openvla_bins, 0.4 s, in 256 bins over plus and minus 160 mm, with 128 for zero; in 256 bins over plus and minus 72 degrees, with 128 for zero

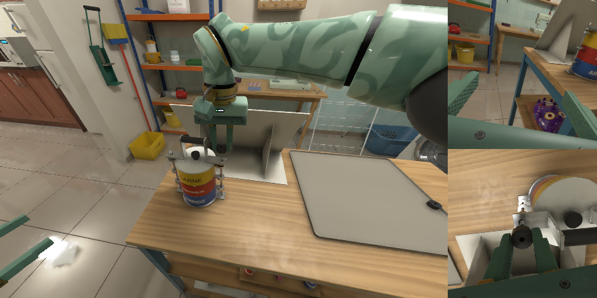R -6 -9 385, 1 78 62, -100 -4 6, 26. L -451 195 350, 44 -50 75, 90 29 -34, 110. Base. Head 18 38. Camera 446, 0 -78 -62

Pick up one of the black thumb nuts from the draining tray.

127 138 130 128 119 121 0 128 128 128 128 128 128 255 128 128 128 128 128
